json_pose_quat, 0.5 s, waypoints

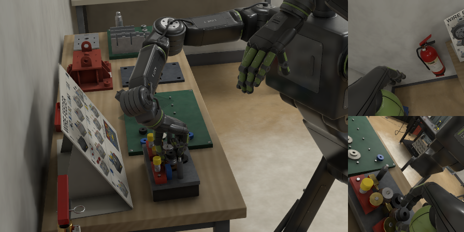R 468 -84 965, 0 1 -100, -100 -10 -1, 30, tips 15 25 124, 24 69 125, 6 69 125, -10 40 66, -21 39 59. L 403 212 1278, 0 0 -100, -100 0 0, 96, tips 15 12 123, 21 -106 124, 4 -106 125, -13 -107 122, -28 -104 102. Base. Camera 1109 1028 1766, -45 -76 -47, -85 53 -4
{"right": {"position": [0.468, -0.084, 0.965], "rotation": [0.005, -0.741, 0.671, 0.001], "gripper": 0.030, "thumb": [0.015, 0.025, 0.124], "index": [0.024, 0.069, 0.125], "middle": [0.006, 0.069, 0.125], "ring": [-0.010, 0.040, 0.066], "little": [-0.021, 0.039, 0.059]}, "left": {"position": [0.403, 0.212, 1.278], "rotation": [0.002, 0.708, -0.706, 0.000], "gripper": 0.096, "thumb": [0.015, 0.012, 0.123], "index": [0.021, -0.106, 0.124], "middle": [0.004, -0.106, 0.125], "ring": [-0.013, -0.107, 0.122], "little": [-0.028, -0.104, 0.102]}, "base": [0.000, 0.000, 0.000]}

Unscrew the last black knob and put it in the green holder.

{"right": {"position": [0.466, -0.085, 0.965], "rotation": [0.008, -0.261, 0.965, -0.001], "index": [0.024, 0.068, 0.125], "middle": [0.006, 0.070, 0.125]}}
